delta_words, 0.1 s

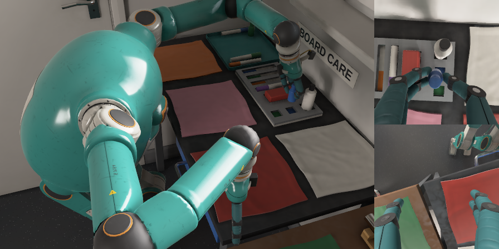R 100 752 505, -1 100 0, -6 0 100, 126, tips 0 -75 146, 12 74 147, -12 74 147. L 341 736 949, 28 95 10, 30 1 -95, 20, tips 0 18 145, 12 -17 147, -12 -19 147. Base. Camera 1622, -1 68 73, 100 1 0

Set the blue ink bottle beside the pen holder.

R right 0 L right 3 down 13 near 9 tipaway 0 close 15t500492497i500505498m500507498 B500500500
